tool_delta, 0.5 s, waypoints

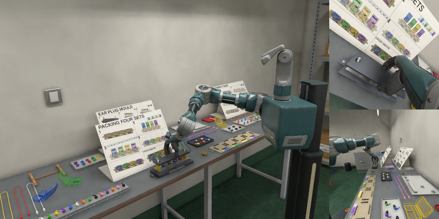R 13 595 1177, 0 100 1, -61 -1 79, 46, tips 15 16 124, 24 77 126, 6 77 126, -10 43 56, -22 41 51. Base. Camera 668, -1 27 96, 100 5 0

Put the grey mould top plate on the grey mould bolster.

R501500504500500500485t503536489i498481496m499482495r500500500l500500500 B500500500
